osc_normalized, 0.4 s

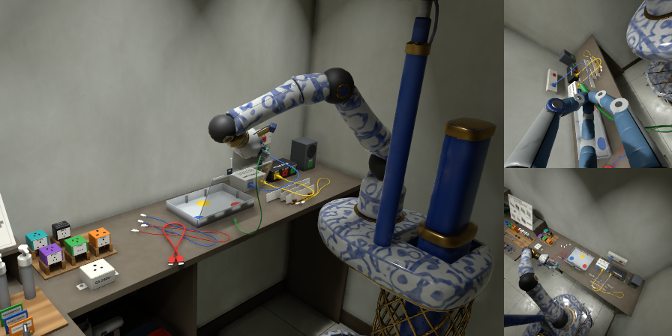R 316 295 1109, 30 -83 -48, -31 39 -87, 0, tips 0 -6 148, 7 4 148, -6 4 148. Base. Camera -658 1169 1556, 71 -61 -36, -64 -77 5

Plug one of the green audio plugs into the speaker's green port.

[-0.016, -0.084, 0.315, -0.249, -0.051, -0.174, 0.99, 0.000, 0.000, 0.000, 0.000, 0.000, 0.000, 0.000, 0.000, 0.000, 0.000, 0.000, 0.000]
